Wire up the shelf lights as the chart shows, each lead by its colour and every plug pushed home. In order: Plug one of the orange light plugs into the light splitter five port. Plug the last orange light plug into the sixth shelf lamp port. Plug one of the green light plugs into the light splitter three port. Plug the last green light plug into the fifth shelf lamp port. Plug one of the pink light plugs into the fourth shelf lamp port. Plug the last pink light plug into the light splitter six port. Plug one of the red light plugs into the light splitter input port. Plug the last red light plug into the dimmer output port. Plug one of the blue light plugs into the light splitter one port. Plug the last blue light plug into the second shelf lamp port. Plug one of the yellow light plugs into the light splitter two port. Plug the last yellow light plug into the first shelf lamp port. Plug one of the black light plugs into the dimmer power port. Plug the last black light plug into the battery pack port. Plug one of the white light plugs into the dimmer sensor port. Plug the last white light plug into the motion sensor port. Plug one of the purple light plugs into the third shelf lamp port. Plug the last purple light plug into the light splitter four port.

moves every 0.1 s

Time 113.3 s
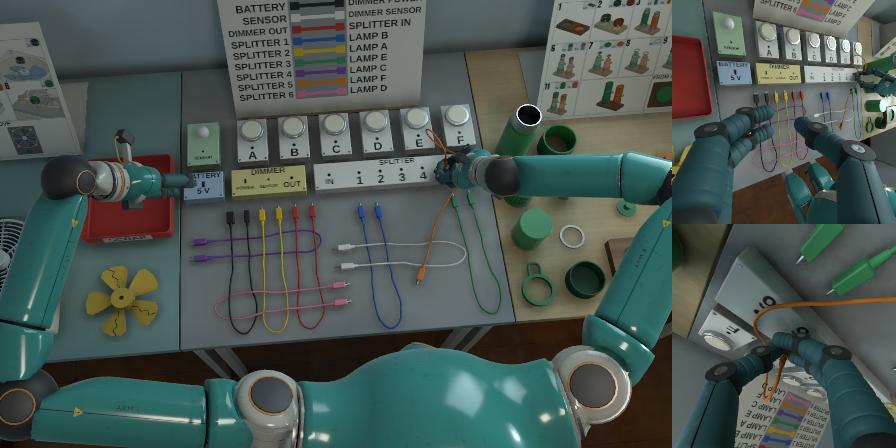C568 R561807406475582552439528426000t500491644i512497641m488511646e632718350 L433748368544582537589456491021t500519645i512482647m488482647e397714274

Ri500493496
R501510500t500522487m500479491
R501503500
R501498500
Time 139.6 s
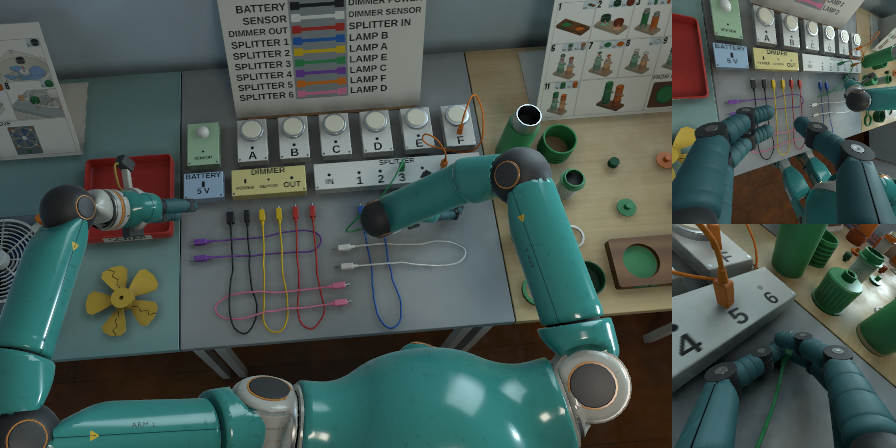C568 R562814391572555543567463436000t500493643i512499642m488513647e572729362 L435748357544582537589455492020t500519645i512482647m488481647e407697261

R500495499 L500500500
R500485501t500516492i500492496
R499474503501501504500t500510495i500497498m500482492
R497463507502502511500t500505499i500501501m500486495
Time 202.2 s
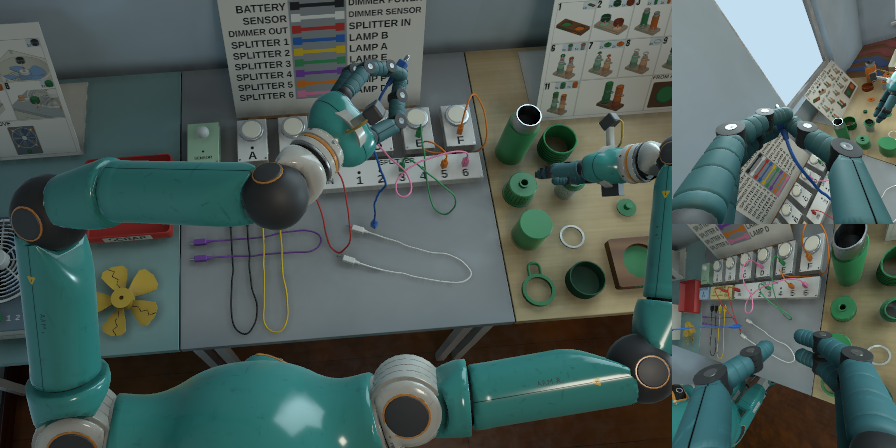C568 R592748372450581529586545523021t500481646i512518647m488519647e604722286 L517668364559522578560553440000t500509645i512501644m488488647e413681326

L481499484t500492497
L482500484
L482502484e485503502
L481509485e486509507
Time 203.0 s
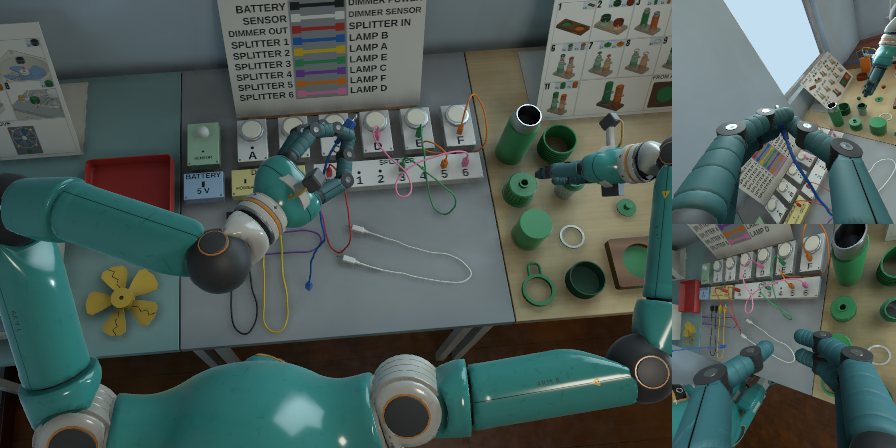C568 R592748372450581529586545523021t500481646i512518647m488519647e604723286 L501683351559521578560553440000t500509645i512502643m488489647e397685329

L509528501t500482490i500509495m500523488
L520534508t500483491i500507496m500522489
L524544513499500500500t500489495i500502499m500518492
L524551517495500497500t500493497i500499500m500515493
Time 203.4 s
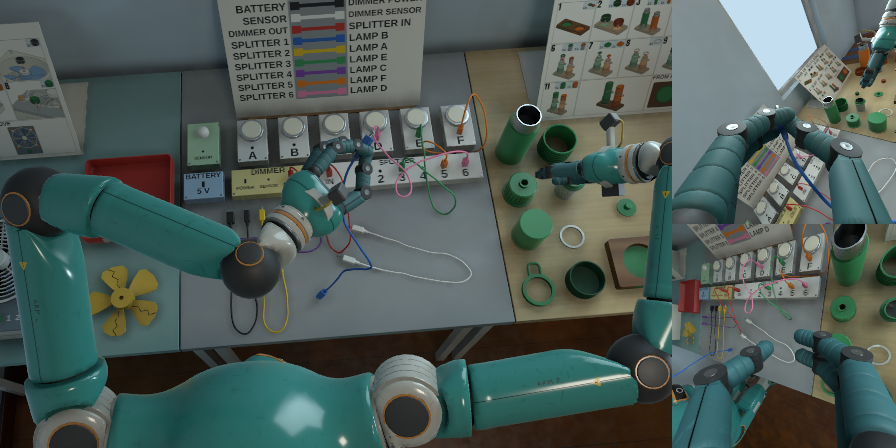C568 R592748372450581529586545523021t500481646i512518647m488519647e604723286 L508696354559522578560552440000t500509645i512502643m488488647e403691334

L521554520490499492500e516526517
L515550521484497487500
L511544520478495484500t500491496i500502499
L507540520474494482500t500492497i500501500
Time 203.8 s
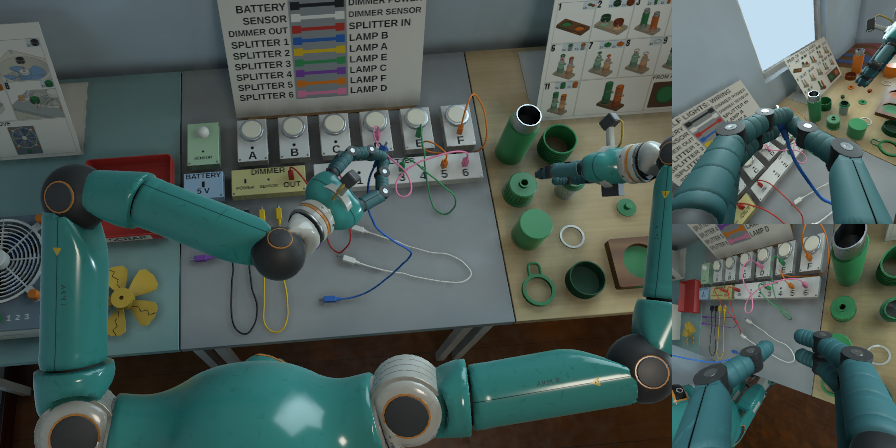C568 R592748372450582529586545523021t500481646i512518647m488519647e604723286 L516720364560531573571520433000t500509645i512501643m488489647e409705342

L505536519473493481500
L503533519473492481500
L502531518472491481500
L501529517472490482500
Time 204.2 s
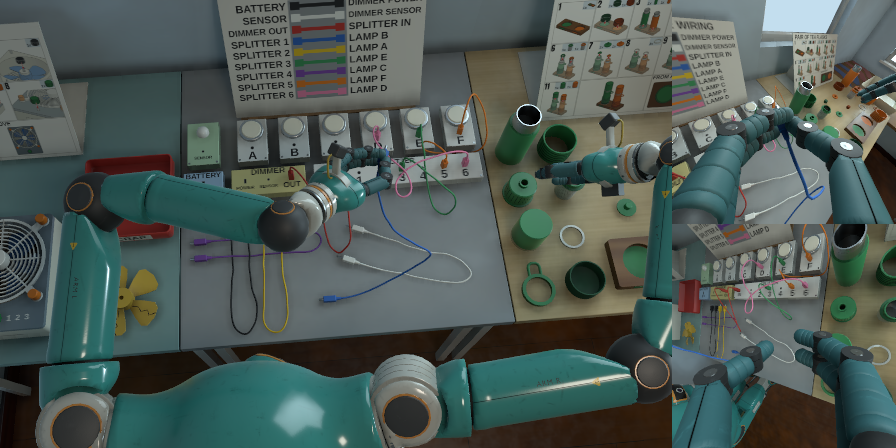C568 R592748372450582529586545523021t500481646i512518647m488519647e604723286 L517735372562543565578471445000t500510645i512501644m488489647e409723348

L501529517472488483500
L501528517471487484500e501529503
L499527518471486485500
L498527517472485485500
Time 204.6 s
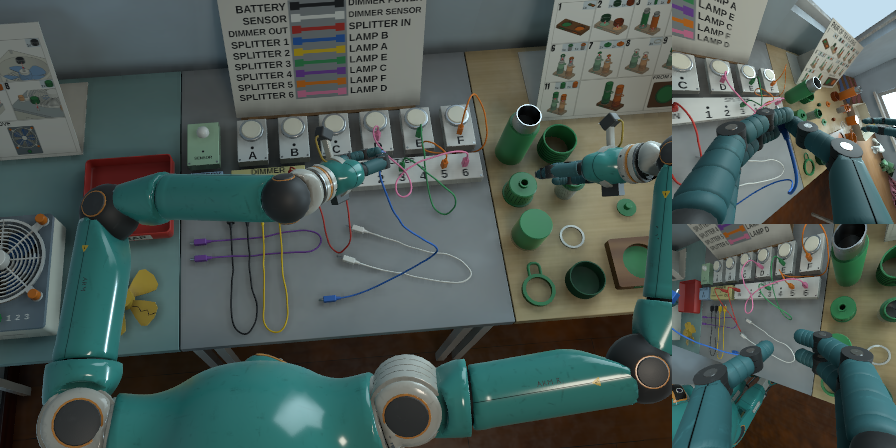C568 R592748372450581529586545523021t500481646i512518647m488519647e604722286 L517747380562555556574435482000t500510645i512501644m488489647e409736349

L498527517472485486500
L498526517472484487500
L498527517471482488500
L497527517472481489500
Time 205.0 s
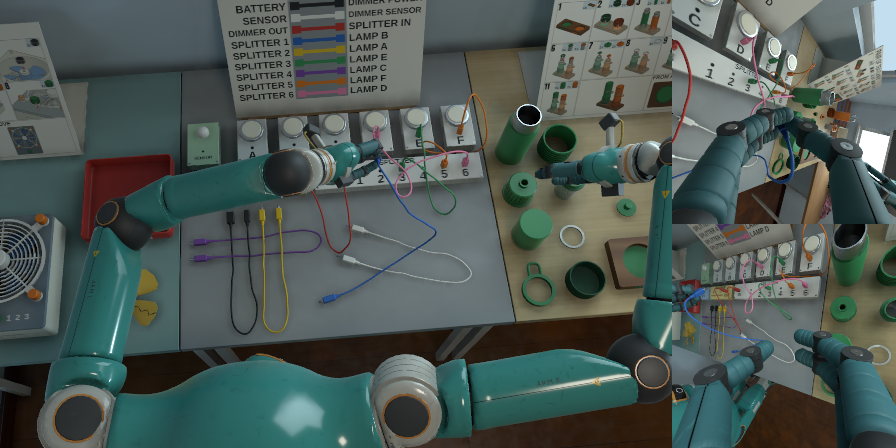C568 R592748372450582529586545523021t500481646i512518647m488519647e604722286 L516759387561565545558425531000t500510645i512501644m488489647e412748349

L497525516474482491500
L498515509484489495500
L499505503
hold
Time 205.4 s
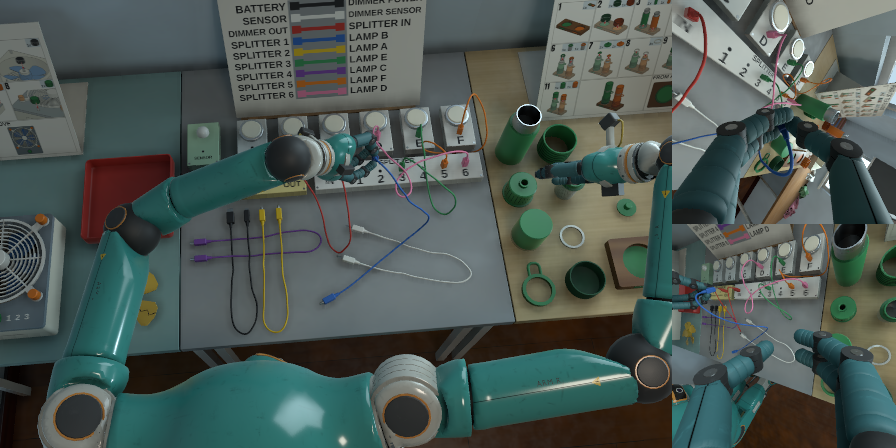C568 R592748372450582529586545523021t500481646i512518647m488519647e604722286 L516765390560570539548430552000t500510645i512501644m488489647e414752348

hold
L500499500500500500500
L500501501499499499500
L499510507490492497500
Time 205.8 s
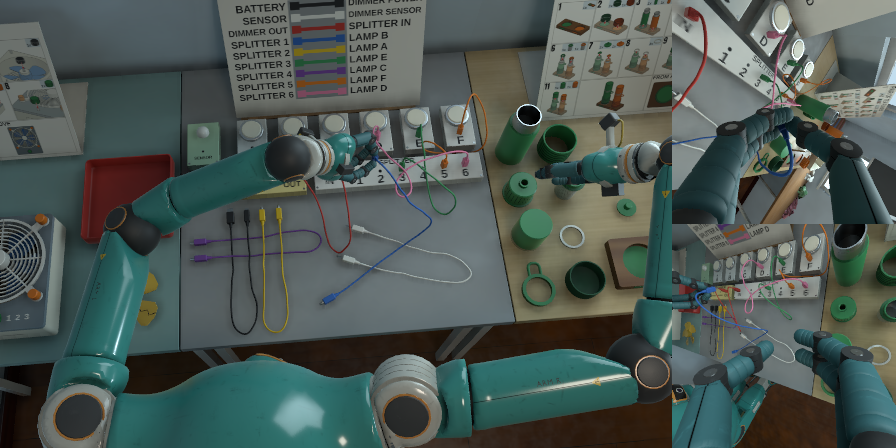C568 R592748372450581529586545523021t500481646i512518647m488519647e604722286 L516765391560570539546430555000t500510645i512501644m488489647e414752348

L497520513479484494500
L495526517473480493500
L494529518473479494500
L494532517474478495500
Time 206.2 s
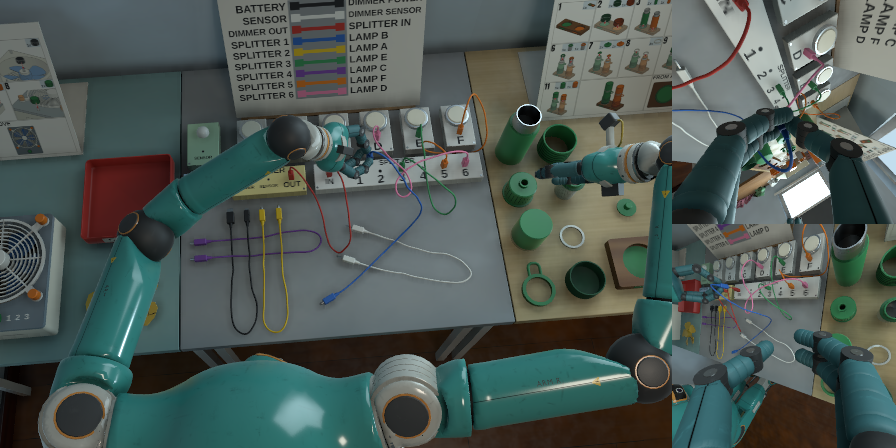C568 R592748372450582529586545523021t500481646i512518647m488519647e604722286 L513777398557578527519456588000t500510645i512501644m488489647e418757347

L493535517475478496500
L493538516480481498500
L493539514485486499500
L495533508492492499500t500491496m500514494
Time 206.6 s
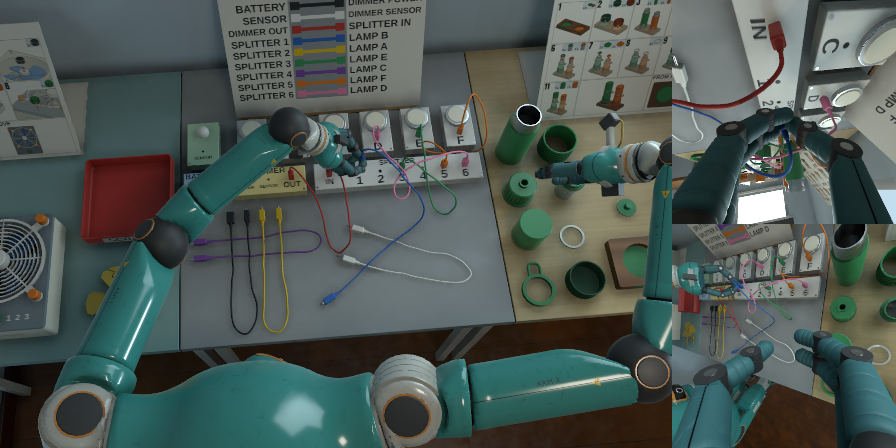C568 R592748372450582529586545523021t500481646i512518647m488519647e604722286 L511794404554582518494483598000t500510645i512501644m488489647e424760345

L497524503
L499513501
Lt500489495i500502499m500512496
L500501500
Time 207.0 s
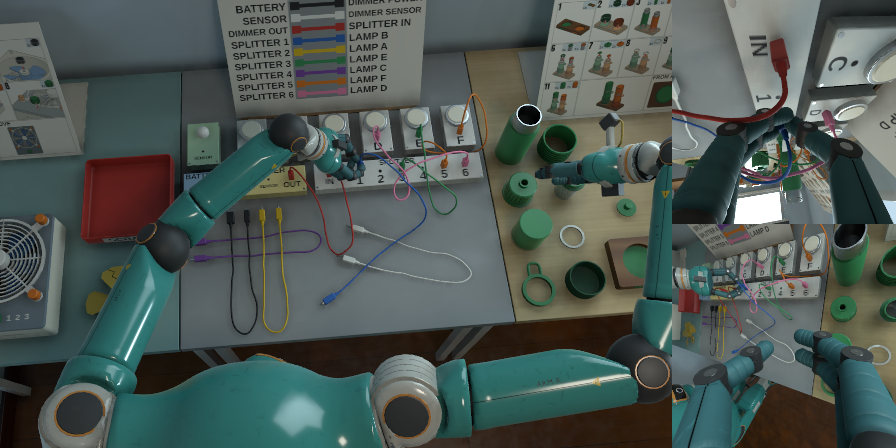C568 R592748372450581529586545523021t500481646i512518647m488519647e604722286 L510799405554582518493483598000t500509645i512501644m488488647e424763344

hold
hold
hold
L499503500504500501500
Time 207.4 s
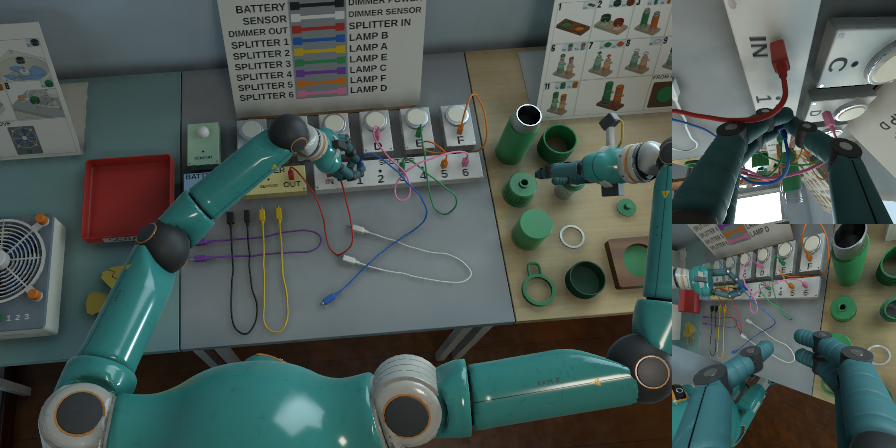C568 R592748372450581529586545523021t500481646i512518647m488519647e604722286 L510799405554582519493482598000t500509645i512501644m488488648e424763344

L499506499507500501500
L499508499
L500507500502500500500
L500506500
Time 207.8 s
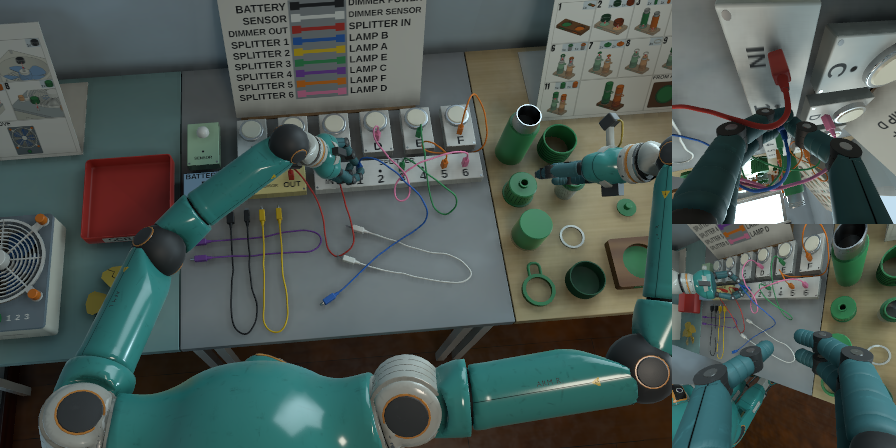C568 R592748372450581529586545523021t500481646i512518647m488519647e604722286 L510802405553581524493476597000t500509645i512501644m488488648e422766344

L500505500
L500506500t500487494i500504498m500515494
L500507500t500485492i500506497m500517492
L500509500t500483491i500507496m500519491
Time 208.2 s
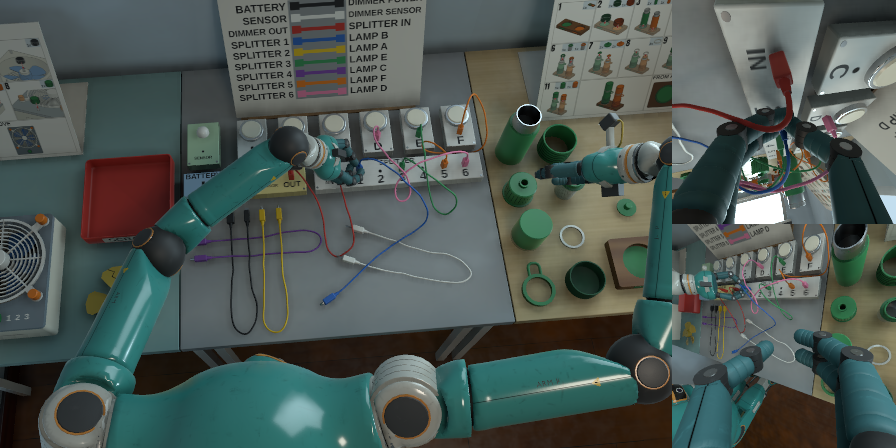C568 R592748372450581529586545523021t500481646i512518647m488519647e604722286 L510803405554581524493476597000t500508644i512502643m488488648e421767344

L500512500t500481489i500509495m500521490
L499513500499500501500t500479488i500510494m500522489
L499515500t500478487i500511494m500523489
Lt500479488
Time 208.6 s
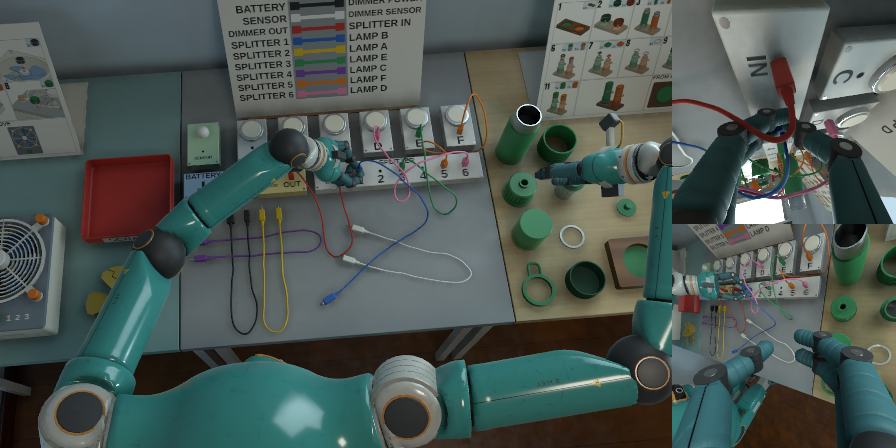C568 R592748372450582529586545523021t500481646i512518647m488519647e604722286 L510805405554581524493476597000t500507644i512503642m488488647e421768343

hold
L499504500
L499498500
L500497500
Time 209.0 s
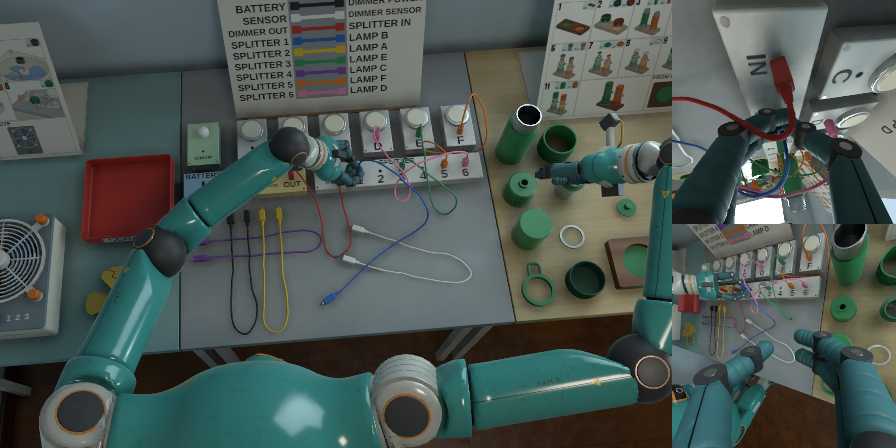C568 R592749372450582529586545523021t500481646i512518647m488519647e604723286 L510804405553581524493476597000t500507644i512503642m488488647e421768343

hold
Lt500484492i500506497m500520492
Lt500483491m500520491
R499500500499500500500 Lt500482491m500521491
R496502499496503502500 L500499500t500489494i500501499m500515493
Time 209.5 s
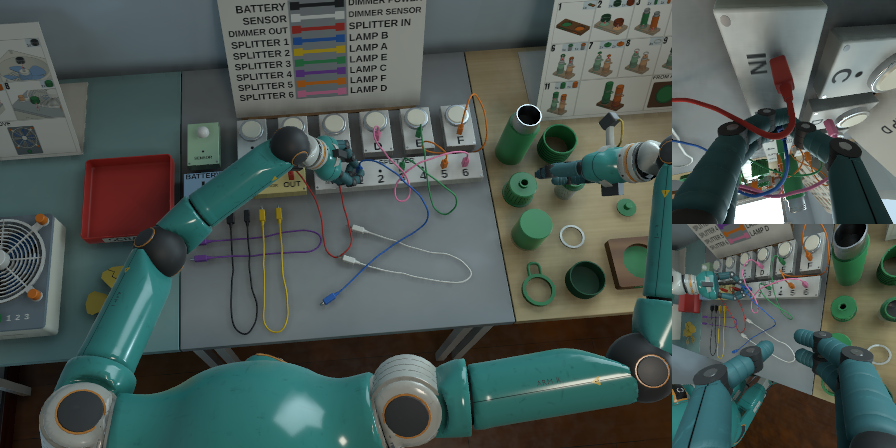C568 R592748372450582528586546522021t500481646i512518647m488519647e604722286 L510804405553582524493477597000t500507644i512502643m488487648e422767344

R491505497493508504500 Lt500502499i500488502m500503497
R486507494487514506500 Lt500511501i500481503m500495498
R482508493482518509500 L499497499t500513502m500495499
R479510492479521510500 L495490498t500512502i500488503m500494500
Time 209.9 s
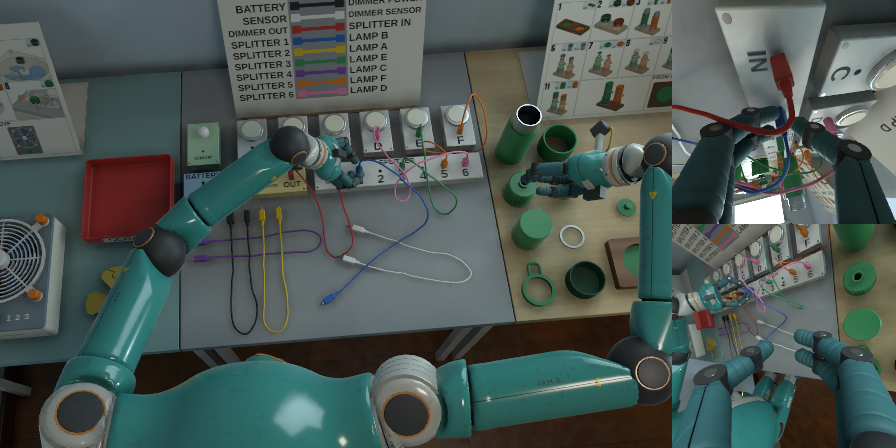C568 R585752369447582522582556491021t500481646i512518647m488519647e604722285 L510803404553582524493476597016t500518645i512486646m488483646e422767344

R477511492477523510500e501504500 L491483497t500505500i500494501m500497500
R476510492476524509500 L483473494t500501500m500499500
R476511491476524508500 L474466490500501500500t500499500
R475512490475523507500 L464466486501503501500t500499500
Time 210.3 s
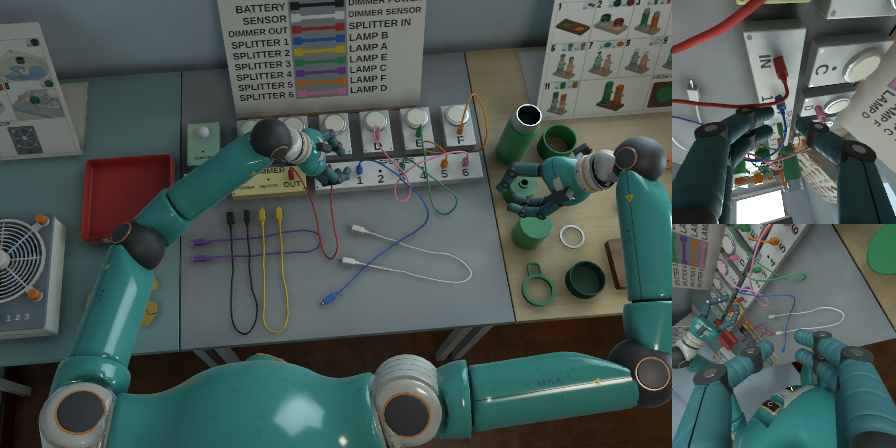C568 R575757365443581513563554444021t500481646i512518647m488519647e604723285 L501790401553581524494475597022t500520646i512482647m488481646e413765345

R475511491474523507500 L458468484503505502500
R475511491474523506500 L454472483505507503500
R475512491474523505500 L451475482507510504500e455499495
R474512491474523504500 L450478482507511504500
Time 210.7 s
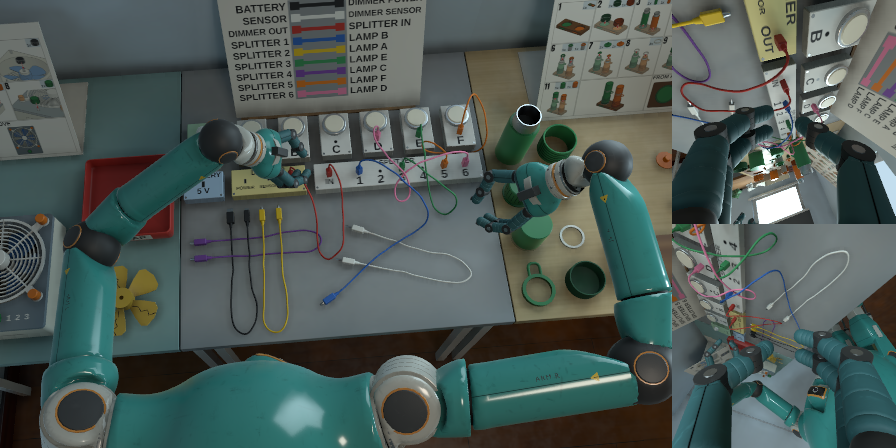C568 R563762361439579502534528410021t500481646i512518647m488519647e604722285 L480778393552581526506466594022t500520645i512481647m488481646e393763345

R474512491474523503500 L450481482507512504500
R474512490474523502500 L450482482508513505500
R475513490473522501500 L449484481509513505500
R474513490473522501500 L449484482509514505500
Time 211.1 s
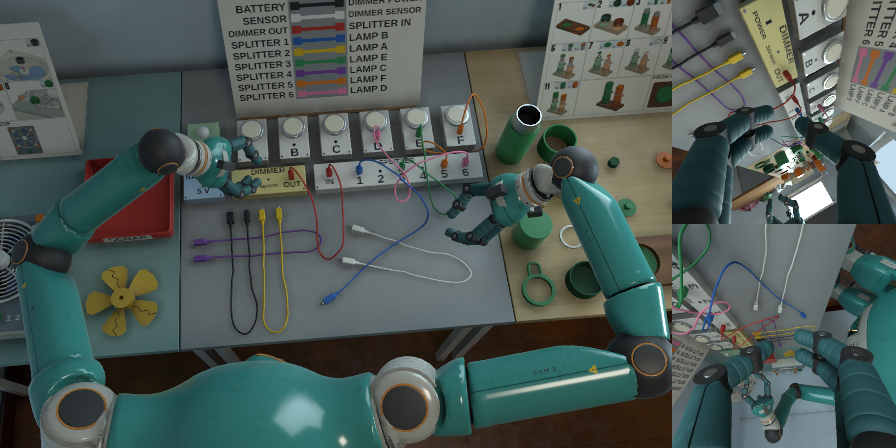C568 R552767356436576492500490401021t500481646i512518647m488519647e603721287 L458770385551581528525455586022t500520645i512481647m488481646e374761339

R474514491473522500500 L449485482509514506500
R474514491473521499500 L449486482509514506500
R474514490472520498500 L449486482509514506500
R474514490472520497500 L449486482510514506500
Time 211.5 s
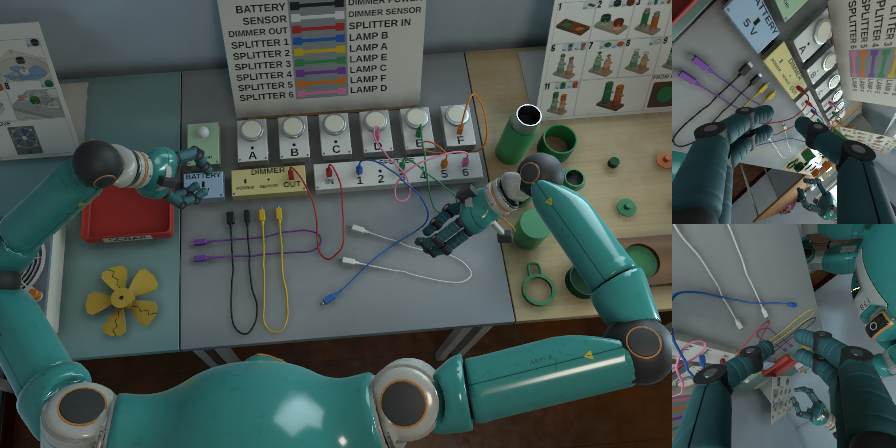C568 R542772352434573483473456414021t500481646i512518647m488519647e602720292 L438765378550582529544447573022t500520645i512481647m488481646e355757328

R474515491472521496500 L449487482510515506500
R474515490472520495500 L450487482509515506500e469494465
R474515490472519494500 L450487482509515507500
R474516491472519494500 L450488482510515507500
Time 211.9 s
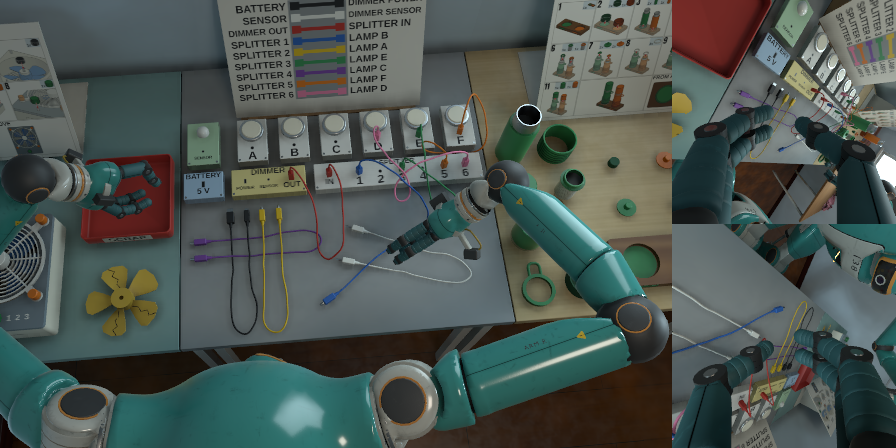C568 R529780347432568472445428457021t500481646i512518647m488519647e601719299 L413758369548582531565443549022t500520645i512481647m488481646e341754312

R475517491472519493500 L450488483510515507500
R474517490472518492500e492498522 L451488483510516507500e480495462
R474518490472518491500e490497524 L451488482511516508500e485500465
R475519492473517490500e488498526 L451489483511516508500e489504469
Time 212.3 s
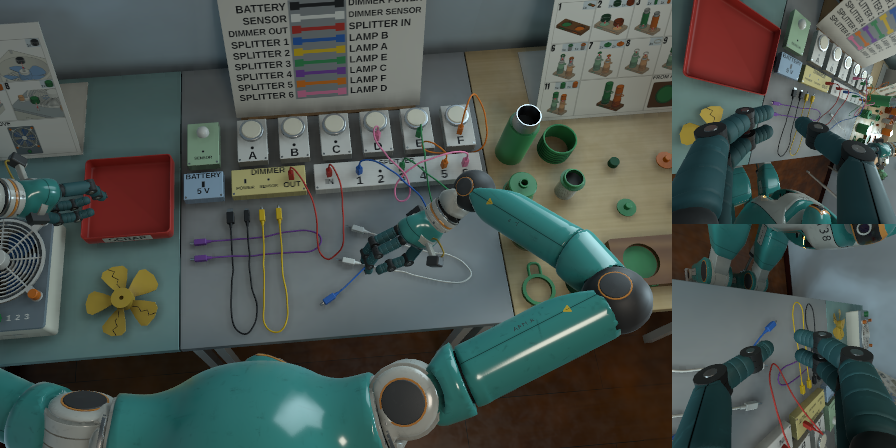C568 R517787343432563463431428506021t500481646i512518647m488519647e597718308 L391753362547582534580445522022t500520645i512481647m488481646e332752295

R475521491473517490500 L452489483511516508500
R475523491472516489500 L456490485510516508500e492500473
R476525491473515489500 L462491487509514508500e493492475
R478528492477513490500 L473494491506511506500e495490481
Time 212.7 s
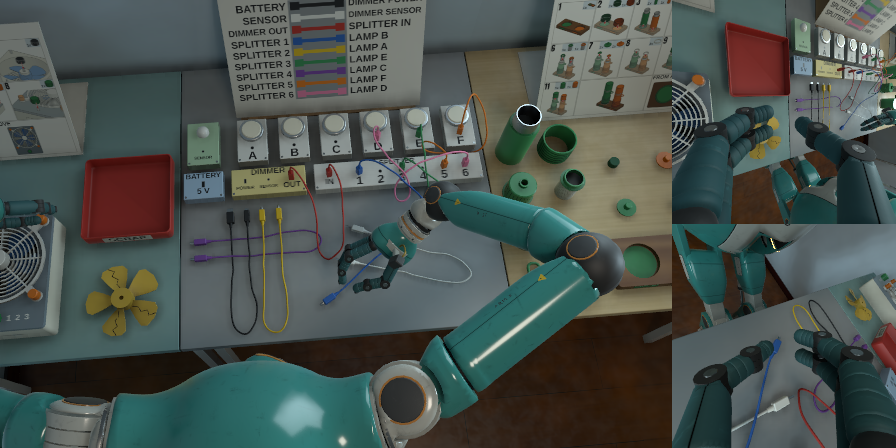C568 R506798339432557454427452548021t500481646i512518647m488519647e590719322 L373749355545581536588453496022t500520645i512481647m488481646e328752283

R481530493482510492500 L483497494504508504500e497496488
R488526496490506495500 L492499497e499500496
R495519498 L497499499501501501500
R499510499500501500500 L500499500
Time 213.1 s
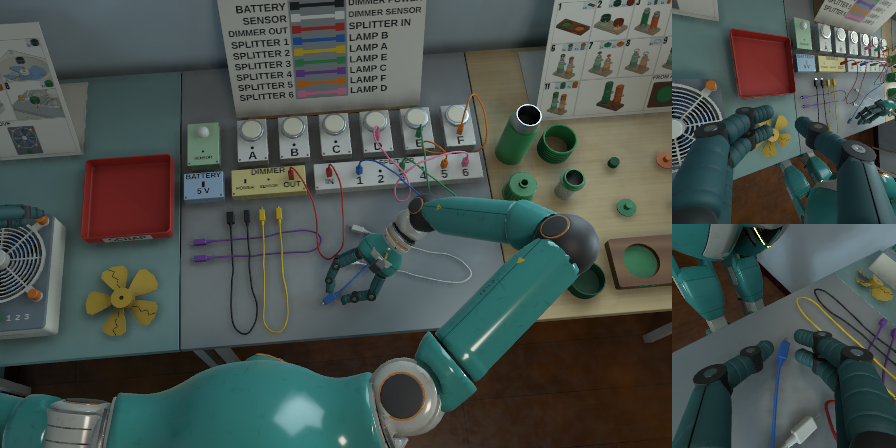C568 R502807337432555452428463559021t500481646i512518647m488519647e584724331 L370748354545582536589455490022t500520645i512481647m488481646e328751280

hold
R500500500500500500500
hold
R499501500
R495505500
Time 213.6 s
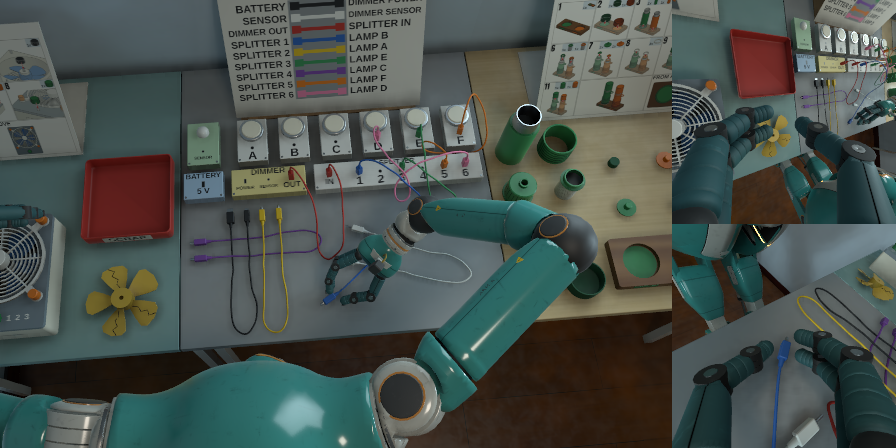C568 R501808337432555452429463560021t500481646i512518647m488519647e584724331 L370748354545582536589456490022t500520645i512481647m488481646e328751280

R491509501t500501500i500499500m500499500
R493511501t500504499i500497499m500497499
R498512500t500503500i500497500m500496500
R501510500t500505500i500495500m500495500
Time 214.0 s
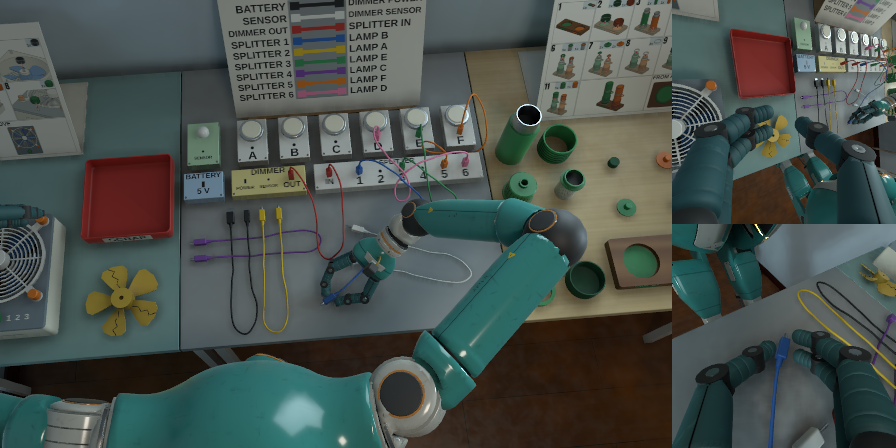C568 R499813337432555452429463560015t500484645i512516646m488516646e582727335 L370748354545582536589456490022t500520645i512481647m488481646e328751280

R500508500m500496500
Rt500505500i500495500m500495500
Rt500504501i500495500m500495500
R500502501t500498501i500495500m500499500
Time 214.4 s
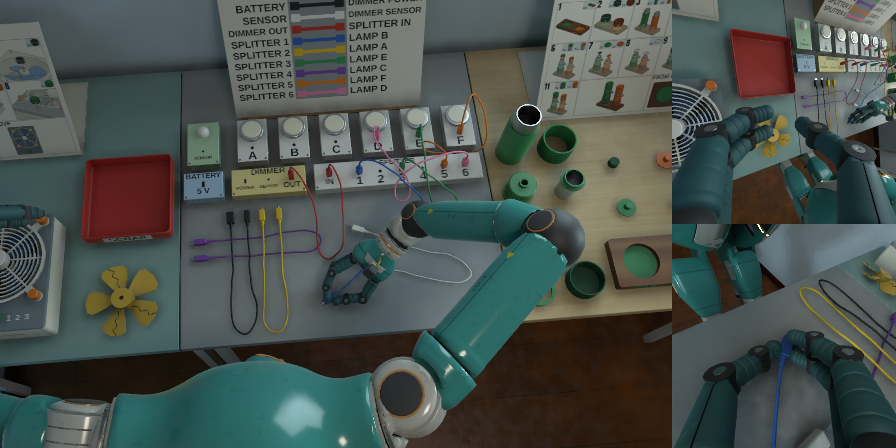C568 R499814337432554451428463560005t500489645i512510647m488513647e581728335 L370748354545582536589456490022t500520645i512481647m488481646e328751280

Ri500495500m500500499
Rt500497500i500495500m500500499
Rt500505498i500497498m500494498
Rt500514494i500491495m500487495
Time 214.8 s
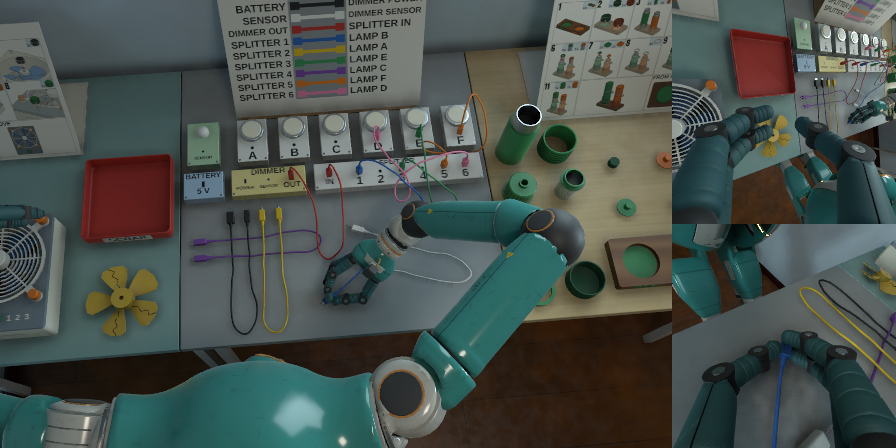C568 R499814337432554451428463560003t500489645i512506646m488513647e581728335 L370748354545582536589456490022t500520645i512481647m488481646e328751280

Rt500522489i500486492m500481492
Rt500521489i500486493m500478491
Ri500490494m500478490
R500499501i500491495m500477490
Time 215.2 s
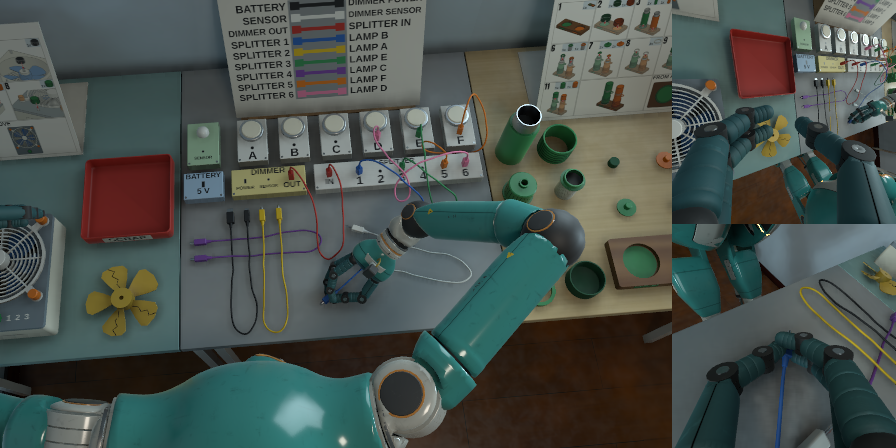C568 R499814337432554451429463559000t500494643i512499643m488513647e581729335 L370748354545582536589456490022t500520645i512481647m488481646e328751280

R500497501i500491495
R500489501t500516491i500493496m500478490
R499480503501500500500t500510495i500497499m500483493
R497471510506499499500t500505498i500501501m500487495
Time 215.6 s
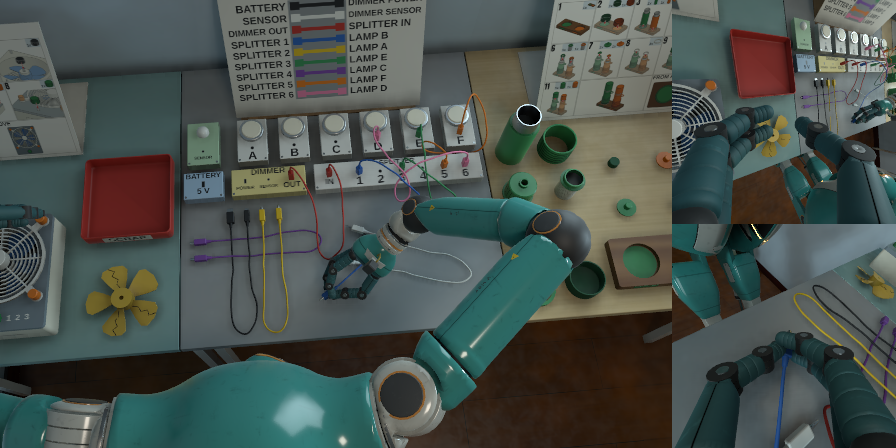C568 R499808338432556453428462559000t500493644i512500643m488513647e582726334 L370748354545582536589456490022t500520645i512481647m488481646e328751280

R495465519512499498500
R492464526518498496500t500507497
R490468531522497495500i500499499e496472493
R489472534524497494500e491473497
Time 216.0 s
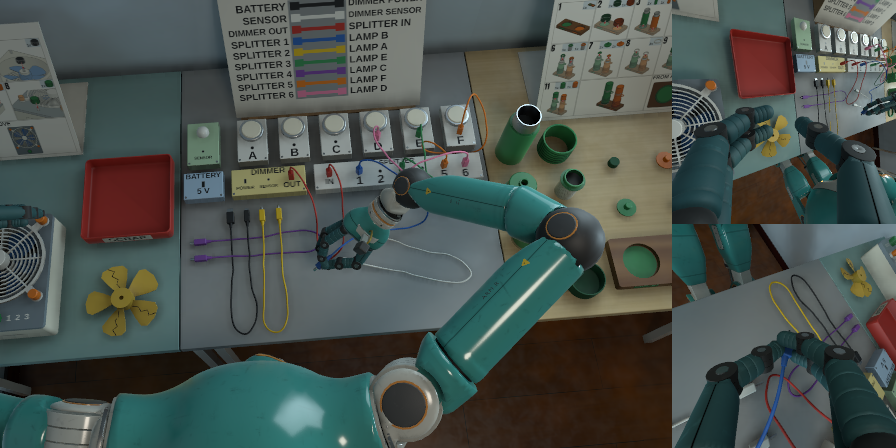C568 R496795348436569466425453546000t500492644i512501644m488513647e582714329 L370748354545582536589456490022t500520645i512481647m488481646e328751280

R489477536525496493500e487473500
R489482537525495492500
R488485538524495491500
R488487539524494490500e476479509
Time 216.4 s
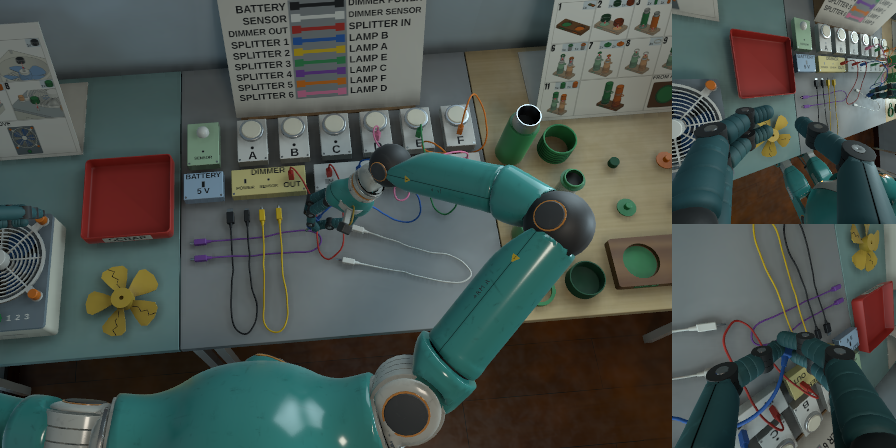C568 R491787368449586494415451519000t500492644i512501644m488513647e575703331 L370748354545582536589456490022t500520645i512481647m488481646e328751280

R488490539524493488500t500509496i500497499m500486494e475482510
R488493540523493487500e472485512
R487495540522494486500t500511495i500496498m500484493e468487514
R487497541521493485500t500513493i500494497m500482492e466490515
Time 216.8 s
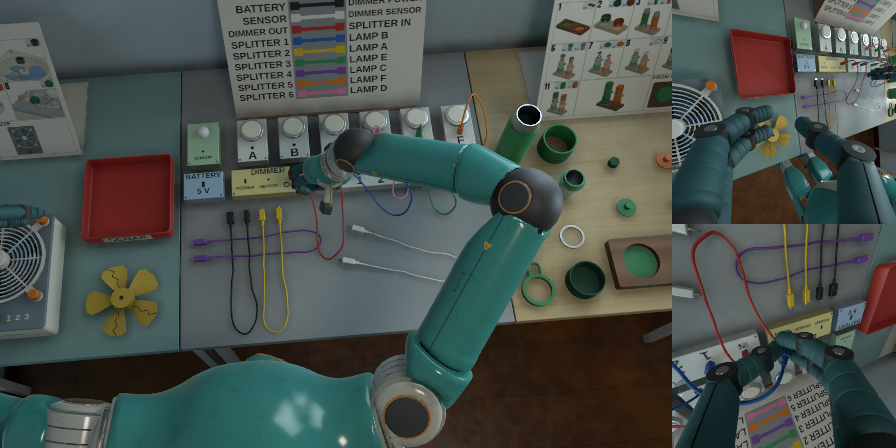C568 R486784386466592520406467495000t500493644i512500643m488513647e563697336 L370748354545582536589456490022t500520645i512481647m488481646e328751280

R488500541520493484500t500516492i500492496m500480491e463493516
R488504542520493483500t500518490i500491495m500478490e462499517
R488507542519493483500t500519489i500490494m500476489e462505518
R489514541517494483500e463516521
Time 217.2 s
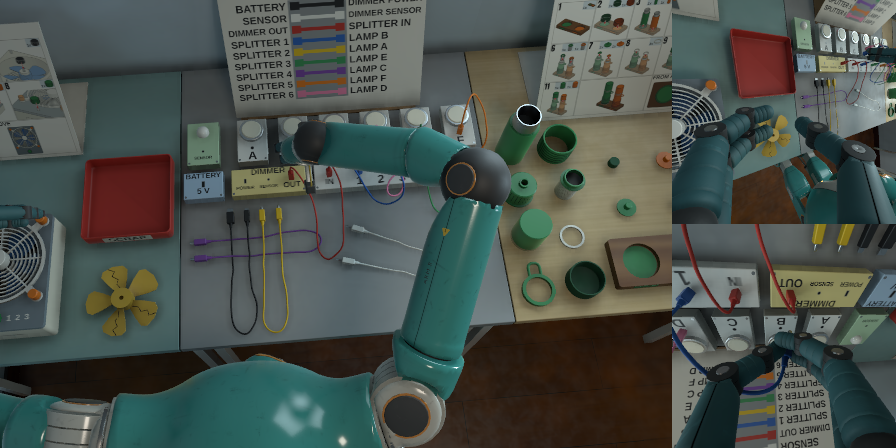C568 R482786403484590540403491479000t500493644i512499643m488513647e546697344 L370748354545582536589456490022t500520645i512481647m488481646e328751280

R489519540515495483500i500491495e466524522
R491527534511496486500e472531521
R494531525507498491500e481532517
R498529514504499496500t500520488m500478490e492530513 L500500500
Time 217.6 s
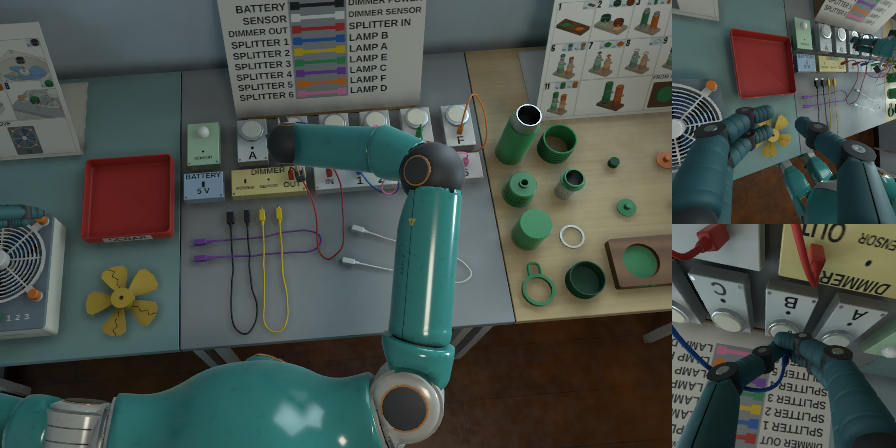C568 R478797419499584555405516474000t500493644i512499642m488513647e534709353 L370748354545582536589456490022t500520645i512481647m488481646e328751280

R500520506
R501511501t500518490i500493496m500479491
R501504500t500512494i500497499m500484494
Rt500507497i500501501m500488496
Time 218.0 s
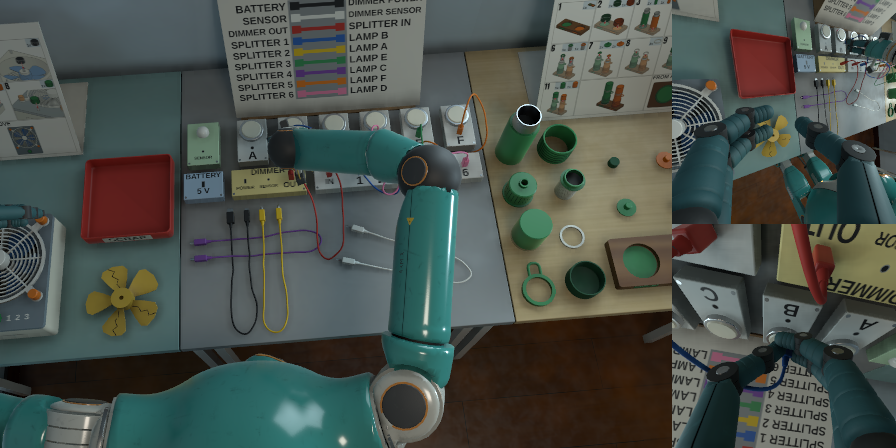C568 R478801419499583556405516473000t500493644i512499643m488514647e534714354 L370748354545582536589456490022t500520645i512481647m488481646e328751280

hold
hold
Rt500509496i500499499m500487495
R501503500500500499500
R502508499501500497500
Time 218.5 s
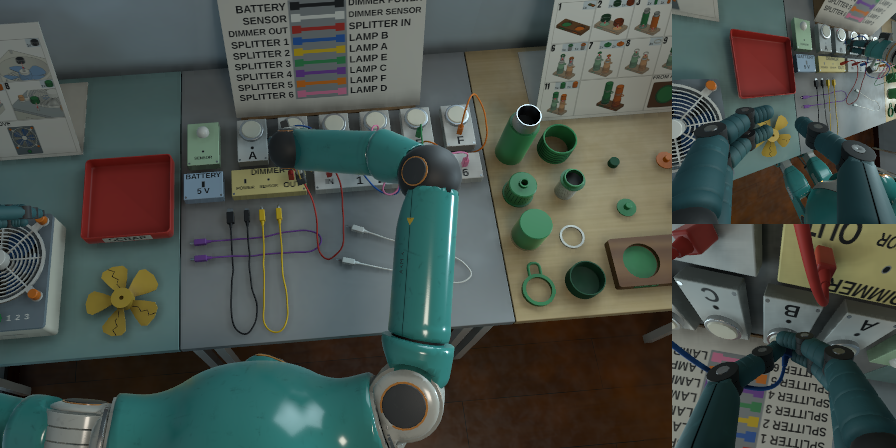C568 R478802419499583556405517473000t500493644i512501643m488514648e534714355 L370748354545582536589456490022t500520645i512481647m488481646e328751280

R502510499501500497500
R501509500501500498500e499509503
R500507500e502510503
R500505500e503508502
